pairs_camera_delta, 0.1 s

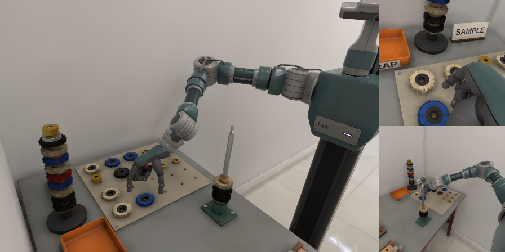R -133 189 724, -6 100 1, -100 -6 -3, 53, tips 15 0 125, 15 93 126, 6 44 74, -10 40 66, -21 39 59. Base. Camera 535, 8 -90 -43

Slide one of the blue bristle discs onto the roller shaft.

position x=+0 y=+4 z=+1 rotation rx=-0.1 ry=+0.1 rz=+0.2 grip=-1 thumb thumb_x=+0 thumb_y=+0 thumb_z=+0 index index_x=+0 index_y=+0 index_z=+0 middle middle_x=+0 middle_y=+0 middle_z=+0 ring ring_x=+0 ring_y=+0 ring_z=-1 little little_x=+0 little_y=+0 little_z=+0 | base forward=+0 left=+0 turn_left=+0.0
